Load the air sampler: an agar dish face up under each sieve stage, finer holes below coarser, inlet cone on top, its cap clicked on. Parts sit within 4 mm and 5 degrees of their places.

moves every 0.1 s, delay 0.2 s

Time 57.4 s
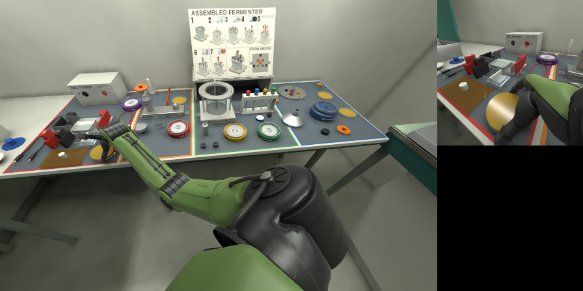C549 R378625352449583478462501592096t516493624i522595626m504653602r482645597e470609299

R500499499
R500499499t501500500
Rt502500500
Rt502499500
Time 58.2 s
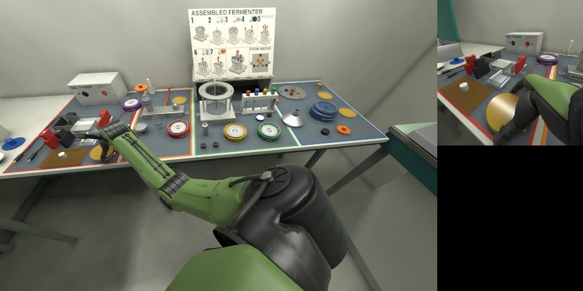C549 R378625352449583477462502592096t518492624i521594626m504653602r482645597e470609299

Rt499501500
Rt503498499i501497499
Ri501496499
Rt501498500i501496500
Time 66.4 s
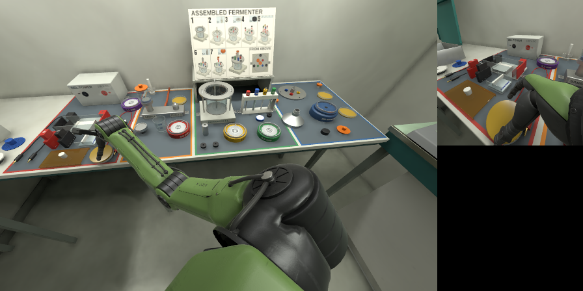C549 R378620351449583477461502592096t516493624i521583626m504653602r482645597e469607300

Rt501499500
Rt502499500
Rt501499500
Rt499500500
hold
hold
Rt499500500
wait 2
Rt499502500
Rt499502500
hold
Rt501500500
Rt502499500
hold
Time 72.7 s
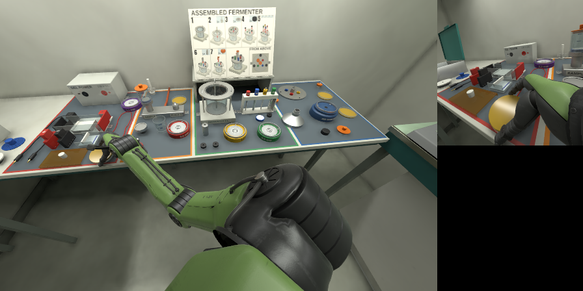C549 R379624348431571485467488594096t515494624i522593627m504653602r482645597e476618290

Rt503497499i500486501
hold
Ri499486501
Rt501500500
Rt500502501
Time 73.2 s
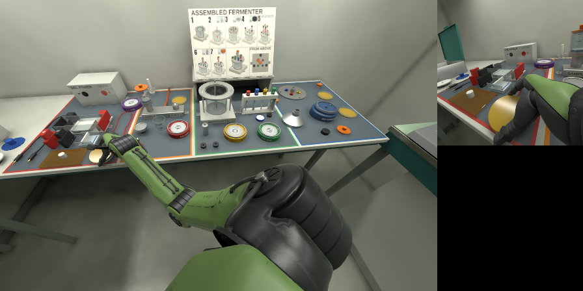C549 R379624348431571485467488594096t518491623i523591628m504653602r482645597e476618290

hold
Rt499503501
Rt497502500
Rt497502500
Rt503497499
Rt502497499
hold
Rt502499500
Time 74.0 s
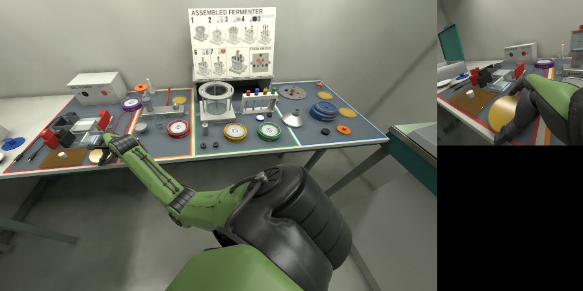C549 R379624348431571486467488594096t518492623i522591628m504653602r482645597e476618290

Rt499500500
R501499497t498500500
R501497497t497500500
R500495497
R500492497
R500490500t503505501i500494500
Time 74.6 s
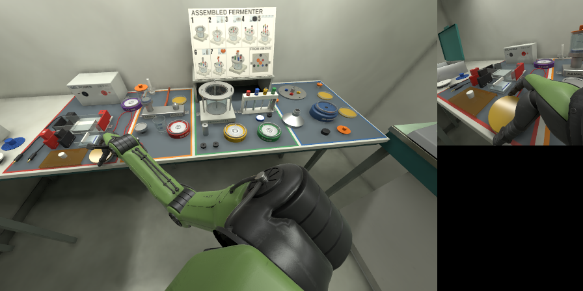C549 R379623348431571485467488594096t517490623i522591628m504653602r482645597e476618290

R500491501t503502501i500494500
R500492501t502500500
R500493499t499499500
R500495499t497499500
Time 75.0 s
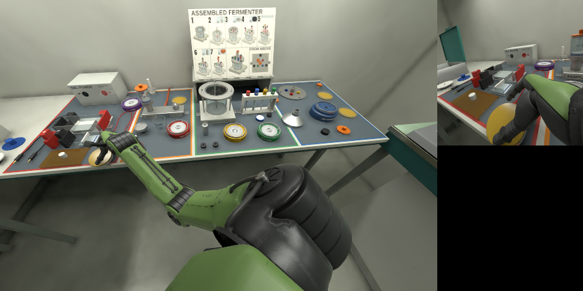C549 R379620348431571485467488594096t519492623i521577629m504653602r482645597e475617291

hold
hold
hold
R503492499499499497500
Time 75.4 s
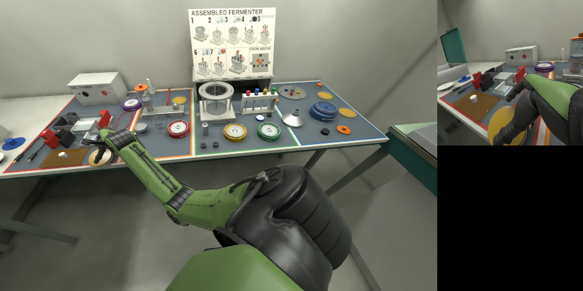C549 R379618348431571485467488594096t517490623i521574629m504653602r482645597e475617291

R505484498499497493500
R507477498498496490500
R507478498498496488500
R507478497498496490500
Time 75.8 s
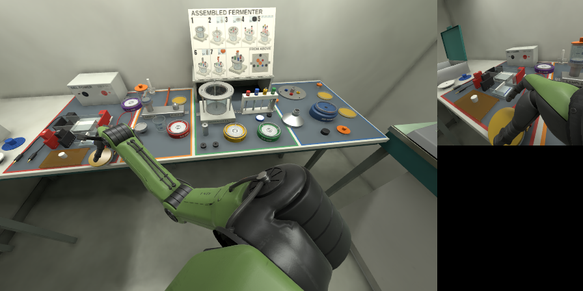C549 R380614347437575482464491593096t516490623i521574629m504653602r482645597e473615293

R507482497498497492500
R505489498499498495500
hold
R500500500
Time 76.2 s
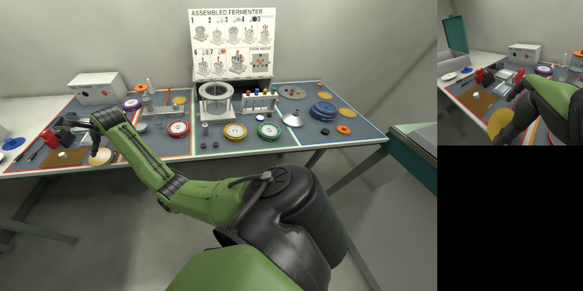C549 R384606346448582477459499591096t516490623i521574629m504653602r482645597e469609298

hold
Ri500506499
Ri499514500
Ri499514500
Ri500514499
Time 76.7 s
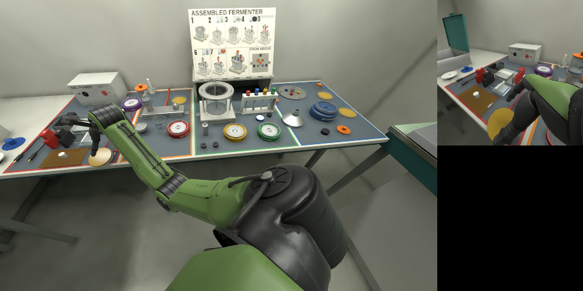C549 R384605346449583477458500591096t516490623i521575628m504653602r482645597e468608298

Ri500512498
hold
Ri500509498
Ri501509498
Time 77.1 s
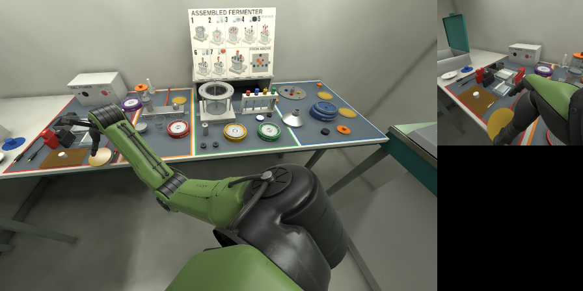C549 R384605346449583477458499591096t516490623i521594628m504653602r482645597e468608298

Ri501509497
Ri501507498
Ri500505498
hold
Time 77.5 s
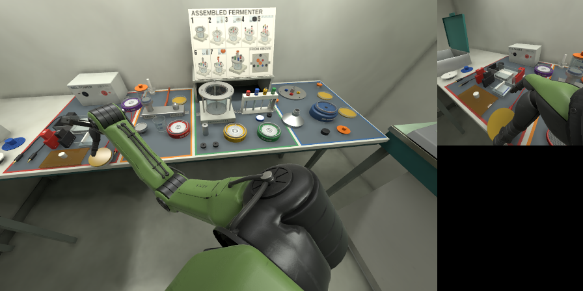C549 R384605346449583477458499591096t516490623i521604625m504653602r482645597e468608298

hold
B499500501
B494500510
B484500526
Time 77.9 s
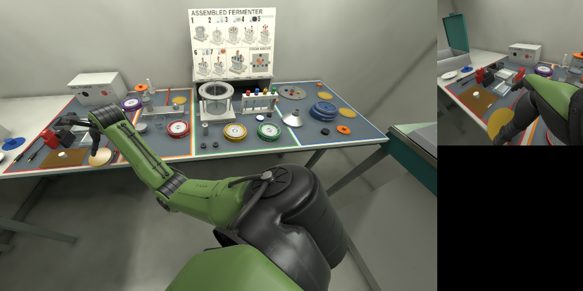C549 R384605346449583477458499591096t516490623i521609623m504653602r482645597e468608298

R499499498 B473499540
B465499547
R502497498 B460499552
R501499500 B460499555
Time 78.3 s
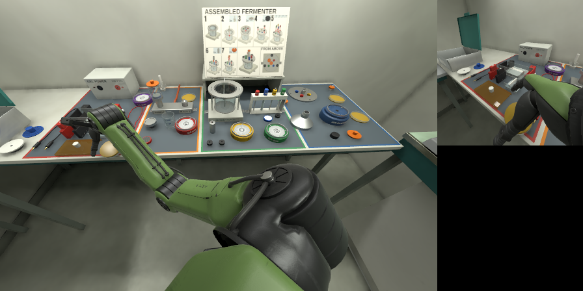C549 R384606346449583477458500591096t516490623i521609623m504653602r482645597e469608297

B463499552
B470500543
B480501528
R501501502 B492501511
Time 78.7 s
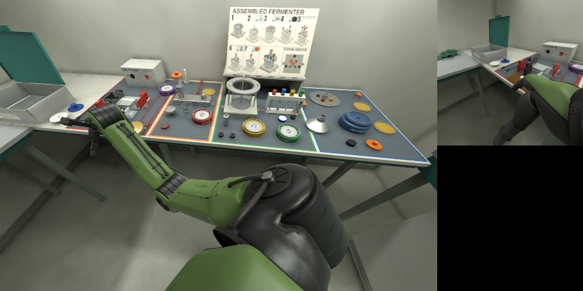C549 R383605346449583477458499591096t516490623i521609623m504653602r482645597e468608298

R501502503
hold
hold
hold
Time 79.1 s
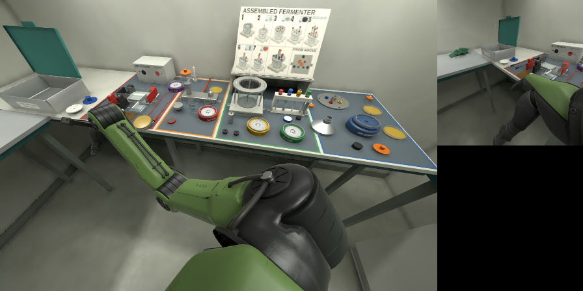C549 R384605346449583477458499591096t516490623i521609623m504653602r482645597e468608298

hold
hold
hold
hold
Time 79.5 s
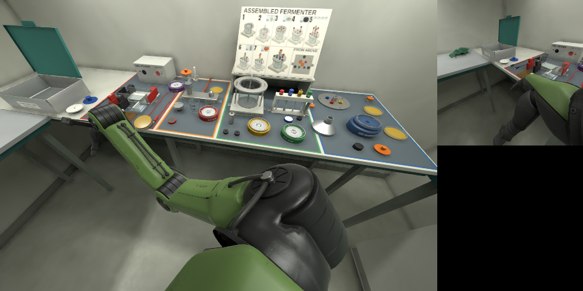C549 R384605346449583477458499591096t516490623i521609623m504653602r482645597e468608298

hold
hold
R503497506506497499500 B500500500
R507494512511495498500
R509492516514494498500
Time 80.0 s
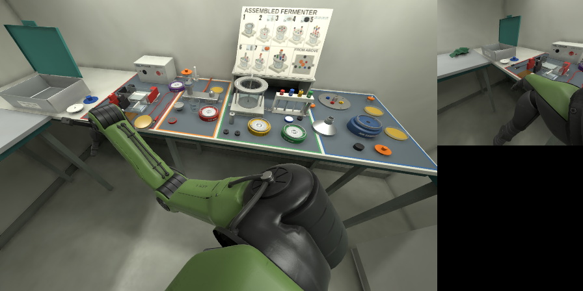C549 R384605346449583477458499591096t516490623i521609623m504653602r482645597e468608298

R510492516516493498500
R510492516517493497500
R509493516517493496500
R508494515517493496500
